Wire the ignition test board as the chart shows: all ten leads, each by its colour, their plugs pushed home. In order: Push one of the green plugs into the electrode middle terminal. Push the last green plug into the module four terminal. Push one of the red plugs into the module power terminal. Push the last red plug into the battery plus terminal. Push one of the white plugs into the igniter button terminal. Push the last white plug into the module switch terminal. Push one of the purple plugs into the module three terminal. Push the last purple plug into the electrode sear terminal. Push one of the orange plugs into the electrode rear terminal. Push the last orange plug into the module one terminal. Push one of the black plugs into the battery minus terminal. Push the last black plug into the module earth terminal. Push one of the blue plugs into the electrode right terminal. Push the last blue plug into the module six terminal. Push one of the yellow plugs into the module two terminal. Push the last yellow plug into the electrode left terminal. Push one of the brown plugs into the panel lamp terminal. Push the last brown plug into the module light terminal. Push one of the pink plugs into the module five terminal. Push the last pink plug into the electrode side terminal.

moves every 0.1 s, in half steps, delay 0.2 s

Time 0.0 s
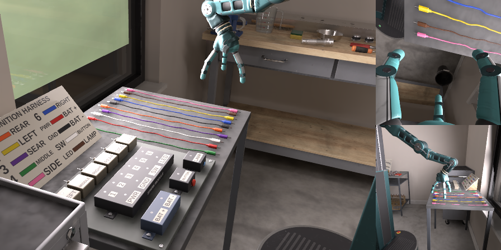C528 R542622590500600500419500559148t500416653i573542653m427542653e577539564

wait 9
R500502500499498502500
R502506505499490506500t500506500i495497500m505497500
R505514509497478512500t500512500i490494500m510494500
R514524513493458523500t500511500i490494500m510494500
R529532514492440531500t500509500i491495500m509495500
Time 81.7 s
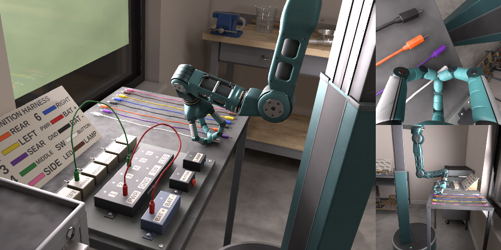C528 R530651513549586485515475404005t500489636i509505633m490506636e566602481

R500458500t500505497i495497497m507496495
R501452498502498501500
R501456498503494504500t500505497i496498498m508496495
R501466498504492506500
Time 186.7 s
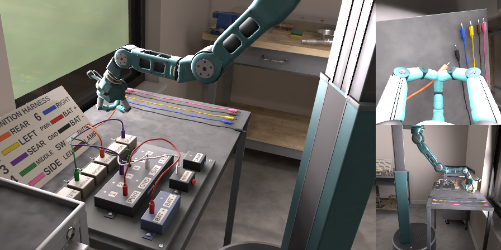C528 R448641549504586551590474536002t500490635i506504633m491505635e522584500

R500488500
hold
hold
hold
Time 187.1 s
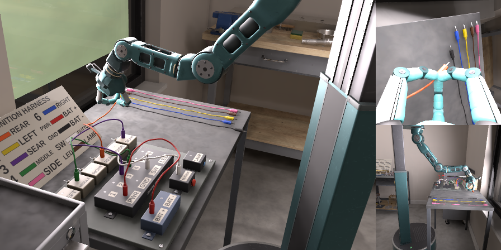C528 R448638549504586551590474536002t500490635i506504633m491505636e522584500

Rt500505497i501500501m507496495
Ri498499501
Ri496498500
Ri496498500
Ri496498501
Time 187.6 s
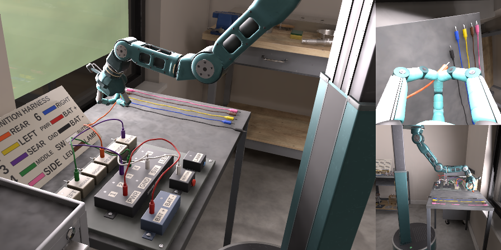C528 R448638549504586551590474536001t500490636i506503634m491505636e522584500

R500498500
hold
hold
hold
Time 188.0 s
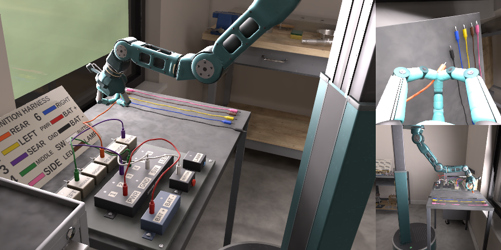C528 R448638549504586551590474536001t500490636i505503635m491505636e522584500

hold
R500482500t500503498i497498498m504498497
R500462496498498499500t500506497i493496495m508496495
R501434474495494497500t500508495i490494492m511494492
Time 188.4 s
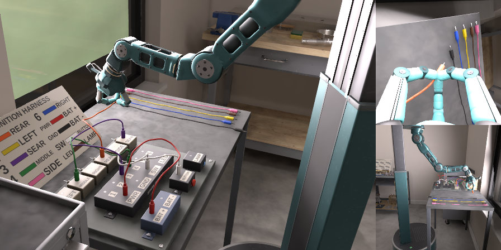C528 R448637549504586551590474536001t500490636i505503636m491505636e522584500

R505416447489488495500t500508494m511494491
R509418418482482491500t500509493i489494491m512493490
R511430394477478489500t500510492i488493490m514492488
R511446381473474487500t500511492i487492489m515491487
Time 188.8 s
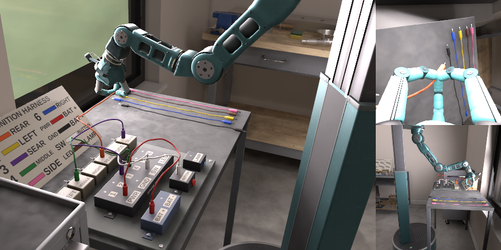C528 R449624542503588547587474543001t500490637i505503635m491505637e522584499

R511456376473472487500t500512491i486492488m516491486
R510464374471472486500
R511470372471474486500
R511476370471472486500
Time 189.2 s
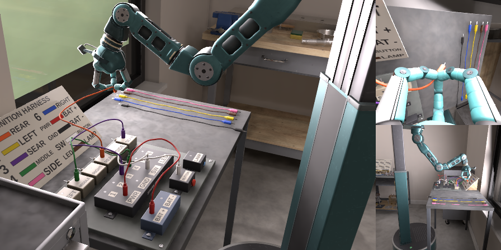C528 R451613518503595532575477562000t500490637i505503635m491505637e519584494

R511480370471472486500
R511482370468472487500
R511486370468472487500
R511492370469472485500
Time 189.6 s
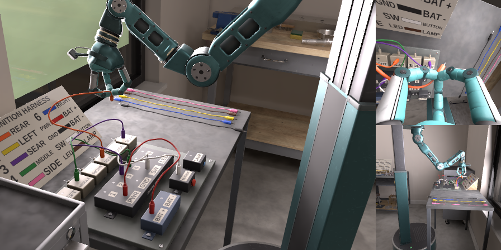C528 R454608488508599511557486581000t500490637i505503635m491505637e516582488

R511496370471472486500
R511502367470472488500
R510510369470472488500
R511522372470472488500
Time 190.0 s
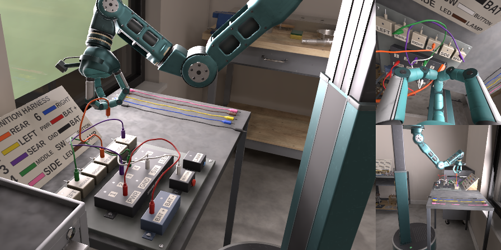C528 R457607464516599496540497591000t500490637i505503635m491505637e513580480

R510534378470472488500
R509554398476478491500
R506570423481484493500
R504576455488490497500
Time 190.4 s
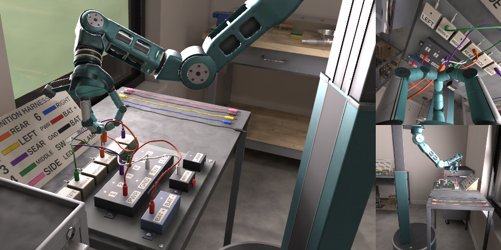C528 R460612437528594481522513597000t500490637i504503635m491505637e510577472

R501566480494496499500
R500548496
R500530500
R499514502t500509494i490494492m512493491
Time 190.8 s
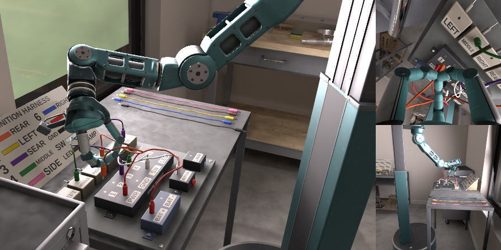C528 R461626429532592476516519597000t500490637i504503635m491505637e510577470

hold
hold
Rm512493490
hold
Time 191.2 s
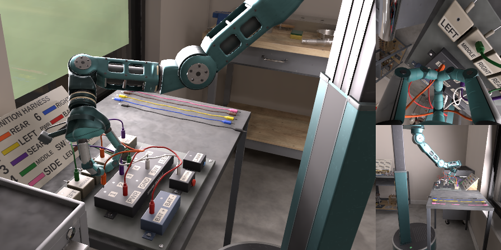C528 R460629429531592476516519597000t500490637i504503636m491505637e510577470

hold
hold
R500502500495504493500
R500504500488508488500
R497504501487510485500
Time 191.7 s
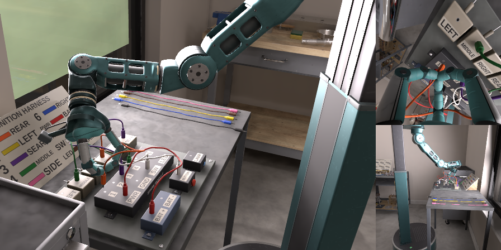C528 R460629429533591475518520596000t500490637i504503636m491505637e510577471

R497506501489508486500
R497506501493506492500
R502506501
R503508499498500499500
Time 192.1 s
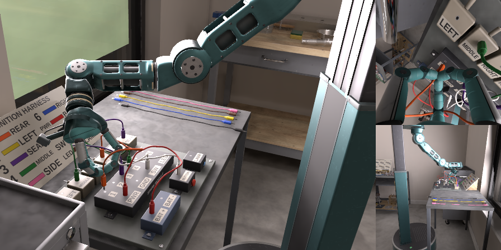C528 R460630429539585466525526593000t500490637i504503636m491505637e507573473

R503508499
R503508499
R500510500
R500510500
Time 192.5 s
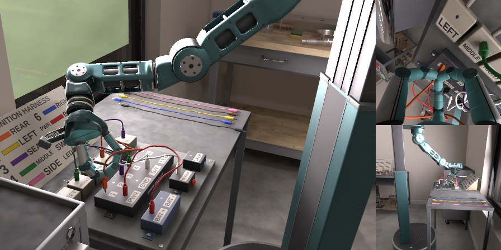C528 R461632429540585465525526593000t500490637i505503636m491505637e506573473

R500512500t500510493i489494491m513493490
Rt500511492i487493490m514492488
Rt500512491i486492488m516491487
R500504500i486492487m516491485
